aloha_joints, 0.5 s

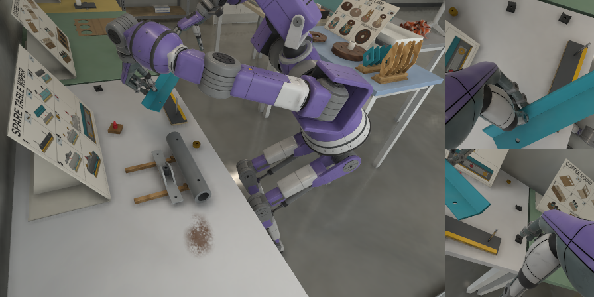R joints 60 120 -12 135 95 -51 43, 418 -316 957, 0 0 -100, 100 0 0, 96, tips 15 -12 123, 21 106 124, 4 106 125, -13 107 122. L joints 137 0 -92 43 113 -93 22, 565 -60 920, -65 6 -76, -66 44 61, 0, tips 15 -37 124, 24 -52 125, 6 -53 124, -11 -43 56. Torso joints 265. Base. Camera 568 798 1428, -23 -72 -66, -97 21 11
[2.392, -0.007, -1.609, 0.743, 1.969, -1.621, 0.377, 0.00, 0.015, -0.037, 0.124, 0.024, -0.052, 0.125, 0.006, -0.053, 0.124, -0.011, -0.043, 0.056, 1.046, 2.097, -0.205, 2.353, 1.657, -0.895, 0.758, 1.00, 0.015, -0.012, 0.123, 0.021, 0.106, 0.124, 0.004, 0.106, 0.125, -0.013, 0.107, 0.122, 0.265, 0.000, 0.000, 0.000]

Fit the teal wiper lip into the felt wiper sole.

[2.428, -0.068, -1.648, 0.742, 1.974, -1.606, 0.831, 0.00, 0.018, -0.055, 0.117, 0.022, -0.044, 0.122, 0.006, -0.049, 0.123, -0.011, -0.043, 0.056, 1.047, 2.097, -0.206, 2.352, 1.658, -0.895, 0.758, 1.00, 0.015, -0.012, 0.123, 0.021, 0.106, 0.124, 0.004, 0.106, 0.125, -0.013, 0.107, 0.122, 0.265, 0.000, 0.000, 0.000]
